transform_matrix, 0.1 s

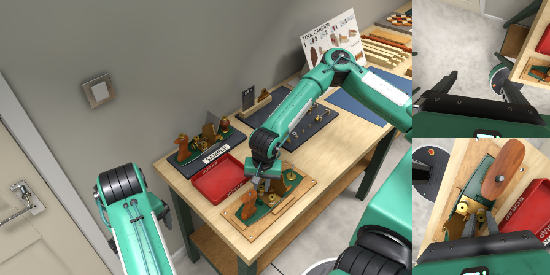R 457 113 63, 0 1 -100, 82 58 0, 24. L 463 528 259, 0 0 -100, 0 -100 0, 110. Base. Camera 90 627 894, 56 -46 -69, -69 -72 -9
right matrix: -0.575 0.818 0.000 0.457 0.818 0.575 0.008 0.113 0.007 0.004 -1.000 0.063; gripper: 0.024
left matrix: 1.000 0.001 -0.003 0.463 0.001 -1.000 -0.001 0.528 -0.003 0.001 -1.000 0.259; gripper: 0.110
base: 0.000 0.000 0.000

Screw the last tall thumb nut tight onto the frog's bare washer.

right matrix: -0.115 0.993 -0.006 0.456 0.993 0.115 0.003 0.112 0.003 -0.005 -1.000 0.062; gripper: 0.000
left matrix: 1.000 0.001 -0.001 0.463 0.001 -1.000 0.000 0.528 -0.001 0.000 -1.000 0.259
